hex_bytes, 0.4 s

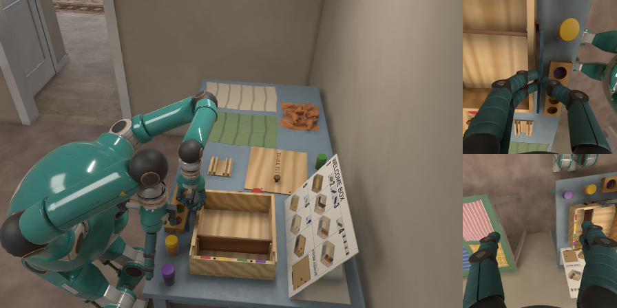R -137 702 526, 0 100 0, 14 0 99, 126, tips 0 -75 146, 12 74 147, -12 74 147. L -98 935 864, -1 100 0, -100 -1 6, 0, tips 0 8 144, 12 -8 146, -12 -8 146. Base. Camera 1090, 2 63 77, 100 -4 0

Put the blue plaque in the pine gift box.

8008008008008008000008008008008008008008008008008BF7DA8CF800800800FFF800800800800800800800800800800800800
